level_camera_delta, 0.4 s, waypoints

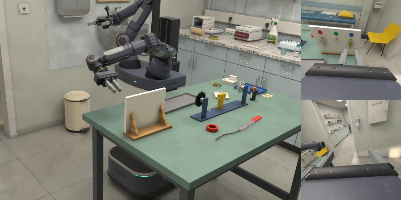R -348 352 2270, -53 7 -85, -84 12 53, 110. L -133 536 1495, 60 38 -71, -76 0 -65, 22. Base. Camera 712, 2 36 93, 100 -6 0

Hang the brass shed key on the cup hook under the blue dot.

R500500500500500500500 L501500499 B500500500
